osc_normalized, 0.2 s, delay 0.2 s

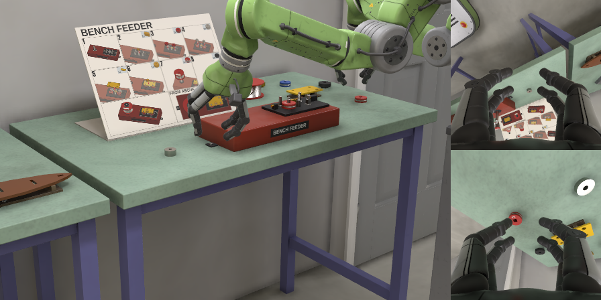R 537 -254 82, 22 -23 -95, 60 80 -5, 43, tips 18 -29 146, 18 30 147, -18 28 146, -18 -29 146. L 240 480 144, 40 4 -91, 42 88 22, 44, tips 18 30 147, 18 -30 147, -18 -30 147, -18 30 146. Base. Camera -848 1285 569, 75 -58 -33, -61 -79 0

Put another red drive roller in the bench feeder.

[0.021, -0.119, -0.022, -0.005, -0.054, -0.147, 0.32, 0.000, 0.000, 0.000, 0.000, 0.000, 0.000, 0.000, 0.000, 0.000, 0.000, 0.000, 0.000, 0.000, 0.000, 0.000, 0.000, 0.000, 0.000, 0.30, 0.000, 0.000, 0.000, 0.000, 0.000, 0.000, 0.000, 0.000, 0.000, 0.000, 0.000, 0.000, 0.000, 0.000, 0.000]
